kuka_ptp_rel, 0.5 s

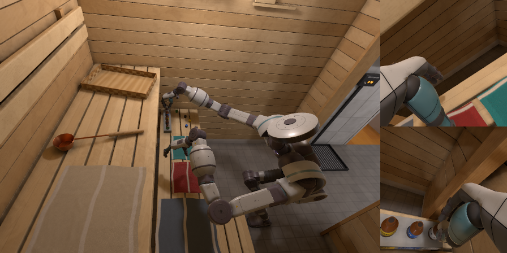R joints 91 52 -12 67 45 -75 5, 906 -713 103, 1 -1 -100, 96 -29 1, 17, tips 21 39 153, 30 76 154, 6 76 155. L joints 123 19 -72 103 45 -98 74, 814 -105 167, 0 0 -100, -100 0 0, 119, tips 22 14 152, 30 -130 154, 6 -130 154. Torso joints 122. Base. Camera 867 707 1230, -10 -71 -69, -99 4 11

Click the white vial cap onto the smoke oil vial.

R: PTP_REL {A1 -0.72, A2 -0.13, A3 0.14, A4 -0.09, A5 -0.04, A6 0.69, A7 0.00}
R: GRIP(1.8)
R: SET_thumb({thumb_x 0.1, thumb_y -0.9, thumb_z 0.0})
R: SET_index({index_x -0.8, index_y 0.9, index_z 0.1})
